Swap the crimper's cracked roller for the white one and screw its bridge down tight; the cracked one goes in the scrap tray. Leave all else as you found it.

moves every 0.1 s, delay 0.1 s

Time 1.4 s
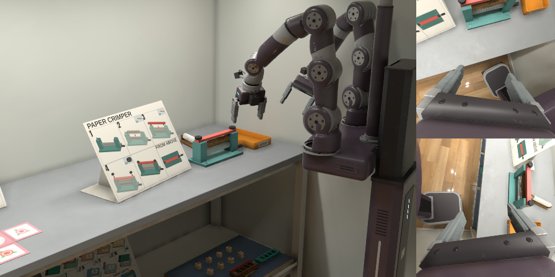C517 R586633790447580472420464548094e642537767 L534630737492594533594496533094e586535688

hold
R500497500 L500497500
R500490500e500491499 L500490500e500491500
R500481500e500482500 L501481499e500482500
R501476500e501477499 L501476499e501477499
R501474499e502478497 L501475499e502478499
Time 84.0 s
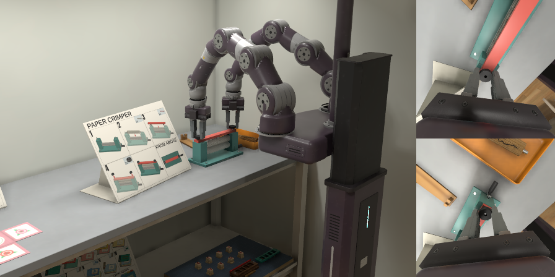C517 R528662821499600500596500473029e567556790 L489662783501600501577500437028e517558740

R502499500499556500500 L500497499501555502500
R502499500499555500500 L500497499501555502500
R502499499499555500500 L500497499501556501500
R503499499499556499500 L500497499501556501500
R503499499498555499500 L500497499501555501500
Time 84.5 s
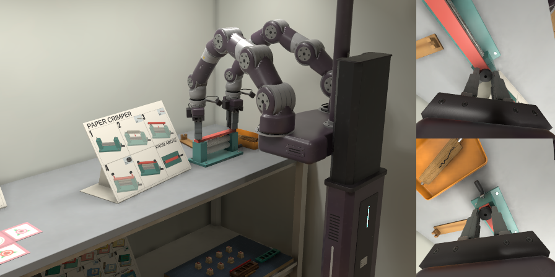C517 R527662821499600500525501403029e567556790 L489662783501600500485500401028e518558740

R503499499498555500500 L500497499501556501500
R503499498498555500500 L500497499501555501500
R503499498498555499500 L500497499502555501500
R503499498498556499500 L500497499501556500500
R503499497497556500500 L500497499501556500500
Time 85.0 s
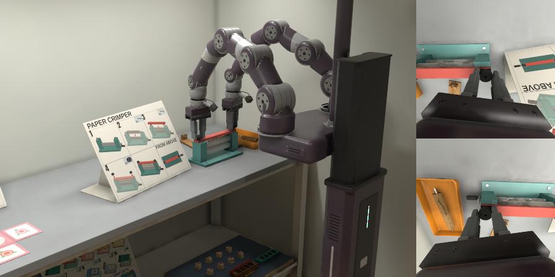C517 R528662821500600501429500430029e567556790 L489662783500600500407500463028e518558739

R503499497497555500500 L500497499501555500500
R502498497498556500500 L500497499501556500500
R502498497498556500500 L500497499501555500500
R502498497498556501500 L500497499501555500500
R502498497498555501500 L500497499501555500500
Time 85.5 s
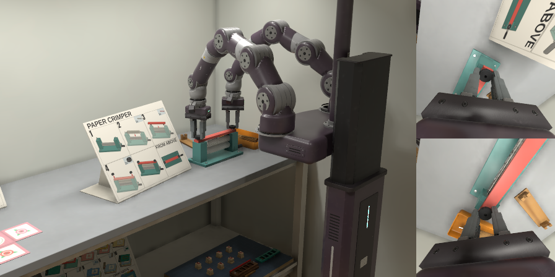C517 R528662822500600500401500516029e567556790 L489662783500600501415500553028e518558739

R501498497499555500500 L500497499501555501500
R501498497499555500500 L500497499501555501500
R501498497499552500500 L500497499501552501500
R500498497499532500500 L500497499501532501500
R500498497499511500500 L500497499501512500500
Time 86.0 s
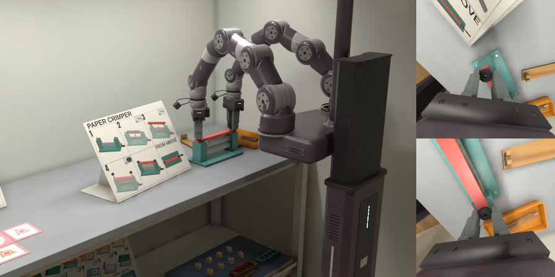C517 R528662821500600500458500591029e567556790 L489662783500600500496500600028e518558739

hold
hold
L500499499500500500500
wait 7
R500498498499500500510 L500499499500500500510
hold
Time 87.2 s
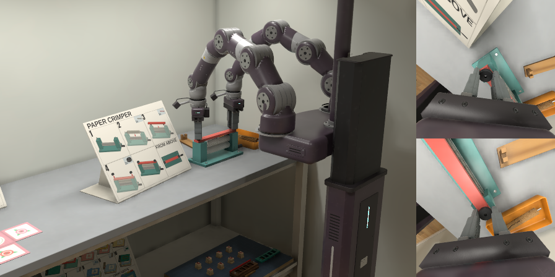C517 R528662821500600500461500592029e567556790 L489662783500600500501500600028e518558740

hold
R501499499500485500500 L501499499501485500500
R501499499500463501500 L501498499501463500500
R501499499500449501500 L501497499500449500500
R501499499501445500500 L501498499499445500500
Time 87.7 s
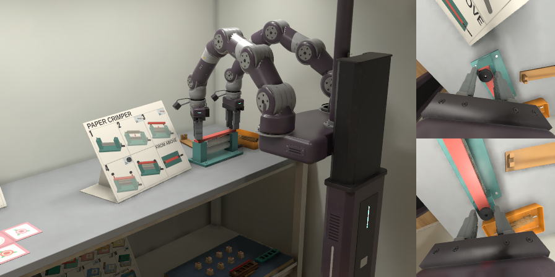C517 R528662821499600499439500580039e567556790 L489662783500600501475499597038e518558739

R500499499501444500500 L501499499500444500500
R500499499501444501500 L500500499500444500500
R501499500500445501500 L500499499500445499500
R501499500500445500500 L501499499500445499500
R501499499501445500500 L501499500499445500500
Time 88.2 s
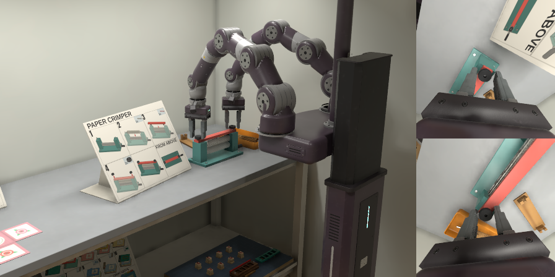C517 R528662821499600499401499488039e567556790 L488662783500600501404500528038e518558739

R501499499501445500500 L501499499499445500500
R501499499501445500500 L501499499500445499500
R501499499501445501500 L501499499500445499500
R500499499501444501500 L501499499500444500500
R501499499501444500500 L501499500500444500500
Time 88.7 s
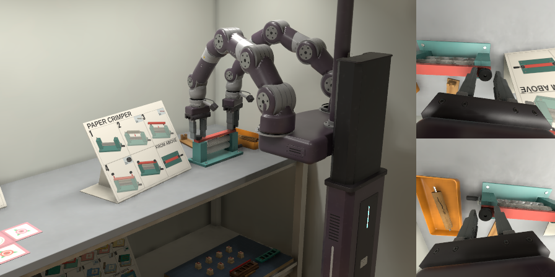C517 R528662821499600499470499405039e568556790 L489662783500600501435501424038e518558739

R501500499501445500500 L501499500500445500500
R501499500501446500500 L500499499500446500500
R501499500501445500500 L500499499500445500500
R500499499501445501500 L501499499500445499500
R500499499500445501500 L501499499500445499500
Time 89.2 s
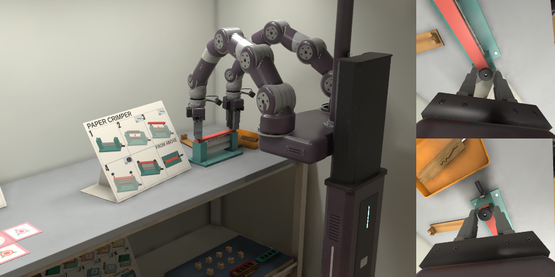C517 R528662821500600499567500426039e568556790 L489662783500600501533501406038e518558739

R501499499501445500500 L501499499500445500500
R501499500501445500500 L501500499500445500500
R501499499501445501500 L501499499500445500500
R501499499501445501500 L500499499500445500500
R501499499501445500500 L501499500500445500500
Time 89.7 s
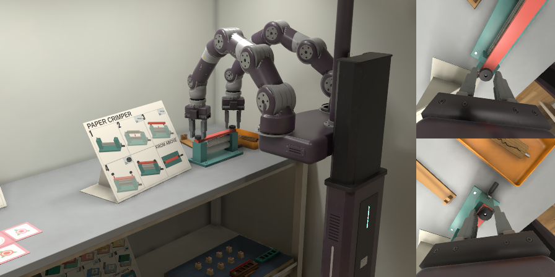C517 R528662821499600499598501520039e568556790 L489662783500600501598500480038e518558739

R501499500500459500500 L501499500500459500500
R501499500500481500500 L501499499500481500500
hold
R500499499500500501485 L500499499500500500485
hold
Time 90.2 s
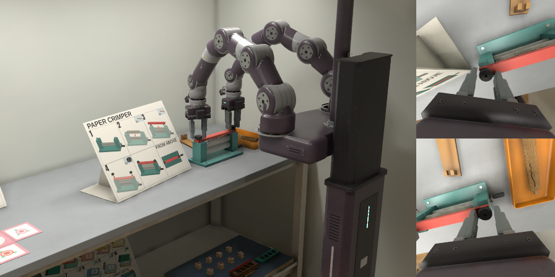C517 R528662821500600499578501563033e568556790 L489662783500600501596499527036e518558739

R501499499
hold
R501499499500501500494 L500499499500501501494
R501499499500515500500 L500499499500515501500
R501499499500537500500 L500499499500537501500
R501499499499550499500 L500499499500551501500
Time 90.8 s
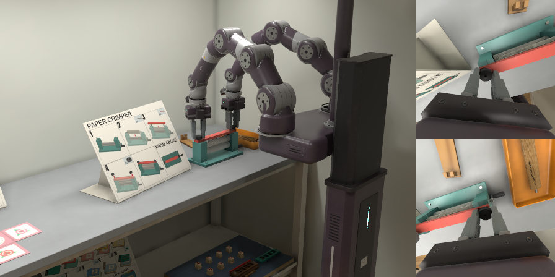C517 R528662821499600500587501549029e568556790 L489662783500600501599500511028e518558739

R501499499499554499500 L500499499500555501500
R501499499499555500500 L500499499501555501500
R501499499499555500500 L500499499501555501500
R502499499499556499500 L500499499501556501500
R502499499499555499500 L500499499500555501500
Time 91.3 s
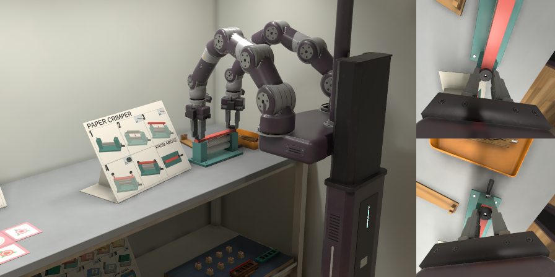C517 R528662821499600499592501460029e568556790 L489662783501600501569500427028e518558739

R502499499499555499500 L500499499500555501500
R502499499498555499500 L500499499501555501500
R502499499498555499500 L500499499501555501500
R502499499498555499500 L500499499501555501500
R502499498499556499500 L500499499501556501500
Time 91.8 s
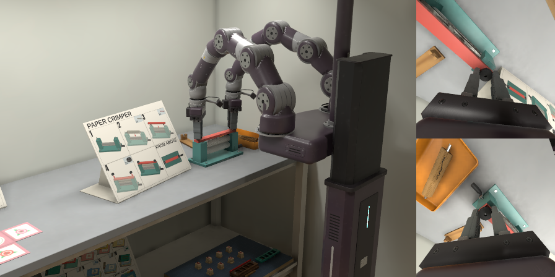C517 R528662821499600500513500401029e568556790 L489662783500600501473501404028e518558739

R503499498498556499500 L500499499501556501500
R502499498498555500500 L500499499500555500500
R502499498498555500500 L500499499500555501500
R502499498498555500500 L500499499501555501500
R502499498498555500500 L500499499501555501500
